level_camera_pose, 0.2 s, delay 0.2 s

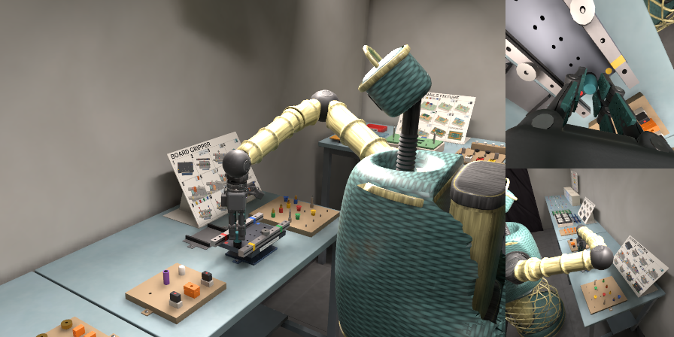R -46 697 1418, 0 100 -1, -5 -1 -100, 23. Base. Camera 783, 0 32 95, 100 0 0
R488674605500600499495499400023 B500500500

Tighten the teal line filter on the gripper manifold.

R488674605500600500424500435018
